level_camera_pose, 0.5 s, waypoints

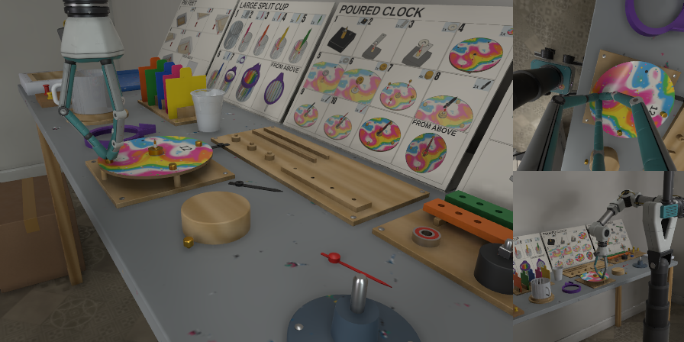R -237 232 622, 0 100 0, 95 0 30, 0, tips 0 -4 199, 5 4 200, -6 4 200. Camera 284, 0 39 92, 100 0 0
R441558405500600500595500530000t500500500i500500500m500500500

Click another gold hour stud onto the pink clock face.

R441558405500600500595500530009t500513496i484490492m516490493
